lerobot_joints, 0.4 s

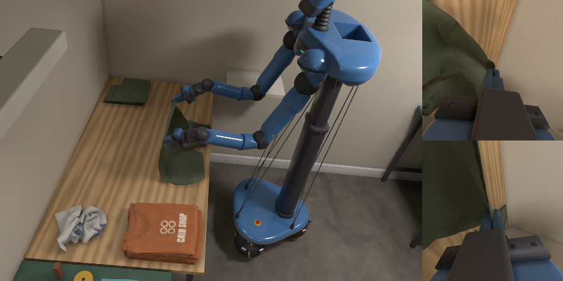R joints -16 18 91 -15 -57 -72, 705 -92 250, 81 0 -58, 58 0 81, 7. L joints 14 19 88 36 -63 62, 705 255 249, 76 -35 -55, 59 0 81, 3. Torso joints 777. Base. Camera 553 1621 1479, -4 -75 -66, -99 -3 10
{"right_j1.pos": -15.6, "right_j2.pos": 18.3, "right_j3.pos": 91.3, "right_j4.pos": -15.1, "right_j5.pos": -57.1, "right_j6.pos": -72.5, "right_grip.pos": 7, "left_j1.pos": 14.5, "left_j2.pos": 19.5, "left_j3.pos": 87.9, "left_j4.pos": 36.3, "left_j5.pos": -62.9, "left_j6.pos": 61.8, "left_grip.pos": 3, "t1.pos": 777.1, "forward.pos": 0.0, "left.pos": 0.0, "turn_left.pos": 0.0}

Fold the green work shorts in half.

{"right_j1.pos": -15.5, "right_j2.pos": 18.3, "right_j3.pos": 91.2, "right_j4.pos": -14.9, "right_j5.pos": -57.2, "right_j6.pos": -72.4, "right_grip.pos": 5, "left_j1.pos": 14.5, "left_j2.pos": 19.5, "left_j3.pos": 87.9, "left_j4.pos": 36.0, "left_j5.pos": -62.8, "left_j6.pos": 61.9, "left_grip.pos": 5, "t1.pos": 820.6, "forward.pos": 0.0, "left.pos": 0.0, "turn_left.pos": 0.0}
